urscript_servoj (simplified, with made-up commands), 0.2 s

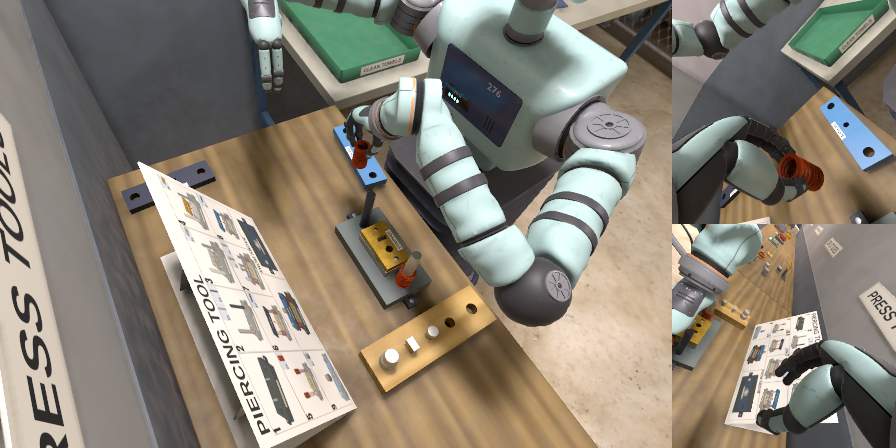R joints 90 57 -30 97 137 -113 39, 487 -126 333, 0 0 -100, 46 89 1, 40, tips 13 13 105, 20 65 105, 5 65 106. L joints 87 42 -50 121 116 -85 32, 356 -35 186, 1 0 -100, -1 100 0, 24, tips 13 -21 104, 20 -57 105, 6 -57 105. Torso joints 215. Base. Camera 732 335 741, -36 -39 -85, -82 57 9
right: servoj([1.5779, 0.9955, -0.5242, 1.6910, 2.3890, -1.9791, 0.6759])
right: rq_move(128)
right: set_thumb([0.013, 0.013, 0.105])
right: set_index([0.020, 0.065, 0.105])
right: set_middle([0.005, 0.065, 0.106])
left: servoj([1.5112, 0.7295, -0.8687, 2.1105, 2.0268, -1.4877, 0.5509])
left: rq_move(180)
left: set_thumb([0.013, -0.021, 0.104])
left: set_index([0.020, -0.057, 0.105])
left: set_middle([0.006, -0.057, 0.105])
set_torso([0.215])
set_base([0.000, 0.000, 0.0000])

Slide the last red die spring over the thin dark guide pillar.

right: servoj([1.5785, 0.9958, -0.5248, 1.6904, 2.3898, -1.9800, 0.6759])
right: set_thumb([0.013, 0.012, 0.105])
left: servoj([1.4748, 0.8483, -0.7975, 2.0938, 2.1952, -1.5308, 0.3835])
left: rq_move(227)
left: set_thumb([0.014, -0.035, 0.101])
left: set_index([0.019, -0.050, 0.103])
left: set_middle([0.006, -0.049, 0.102])
